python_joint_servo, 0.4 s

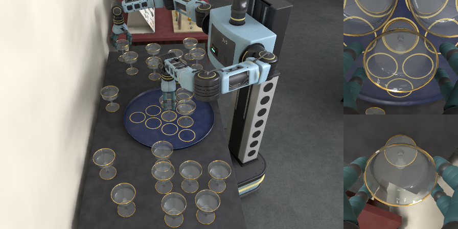R joints 82 83 -91 67 92 -82 -26, 413 -618 103, 0 0 -100, 99 16 0, 71, tips 19 -44 131, 19 43 132, -19 44 131, -19 -44 131. L joints 96 14 -104 106 92 -77 -19, 368 -23 106, 0 0 -100, 35 94 0, 90, tips 19 54 131, 19 -53 131, -19 -53 131, -19 53 131. Torso joints 608. Base. Camera 803 1015 1080, -29 -67 -69, -91 41 -1
right.servo_j([1.438, 1.454, -1.586, 1.172, 1.613, -1.427, -0.449])
right.gripper.move(0.071)
right.move_thumb(0.019, -0.044, 0.131)
right.move_index(0.019, 0.043, 0.132)
right.move_middle(-0.019, 0.044, 0.131)
right.move_ring(-0.019, -0.044, 0.131)
left.servo_j([1.672, 0.241, -1.811, 1.849, 1.601, -1.338, -0.340])
left.gripper.move(0.090)
left.move_thumb(0.019, 0.054, 0.131)
left.move_index(0.019, -0.053, 0.131)
left.move_middle(-0.019, -0.053, 0.131)
left.move_ring(-0.019, 0.053, 0.131)
torso.move(0.608)
base.move(0.000, 0.000, 0.000)

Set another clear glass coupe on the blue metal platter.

right.servo_j([1.474, 1.469, -1.557, 1.193, 1.591, -1.488, -0.441])
right.gripper.move(0.055)
right.move_thumb(0.019, -0.036, 0.131)
right.move_index(0.019, 0.031, 0.132)
right.move_middle(-0.019, 0.029, 0.131)
right.move_ring(-0.019, -0.030, 0.131)
left.servo_j([1.691, 0.252, -1.789, 1.861, 1.623, -1.359, -0.340])
left.gripper.move(0.091)
left.move_thumb(0.019, 0.053, 0.131)
left.move_index(0.019, -0.054, 0.131)
